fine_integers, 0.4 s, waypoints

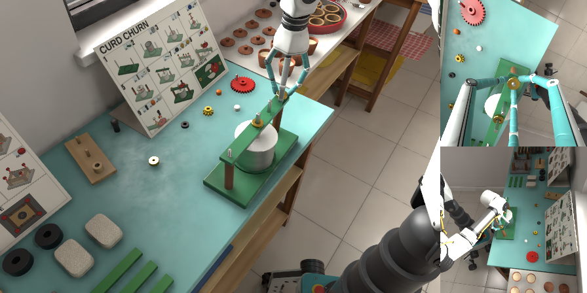R 299 -372 968, 0 0 -100, -80 61 0, 24, tips 0 -18 199, 16 9 199, -16 10 199. Base. Camera 370 333 1556, 9 -64 -76, -99 -14 0
29903,-37161,96774,13945,-28117,15,2417,0,-1822,19898,1608,911,19941,-1588,998,19928,0,0,0

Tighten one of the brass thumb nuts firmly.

29876,-37104,96847,-2229,-31311,-44,872,0,-907,19618,307,206,19447,-355,193,19444,-5,-16,-1
